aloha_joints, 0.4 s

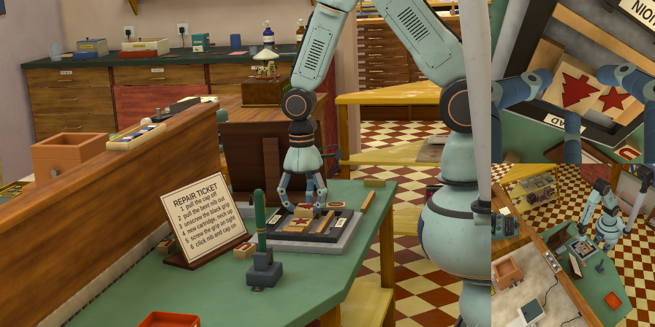R joints -5 21 130 1 23 -87, 354 38 65, -1 2 -100, -1 100 2, 49, tips 0 -30 146, 30 16 146, -29 16 146. Torso joints 299. Base. Camera -141 1678 650, 35 -90 -26, -94 -34 -8
[-0.089, 0.375, 2.263, 0.024, 0.404, -1.511, 0.34, 0.000, -0.030, 0.146, 0.030, 0.016, 0.146, -0.029, 0.016, 0.146, 0.299, 0.000, 0.000, 0.000]

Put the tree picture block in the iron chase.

[-0.093, 0.376, 2.261, 0.023, 0.405, -1.506, 0.24, 0.000, -0.026, 0.145, 0.019, 0.013, 0.143, -0.019, 0.013, 0.143, 0.299, 0.000, 0.000, 0.000]
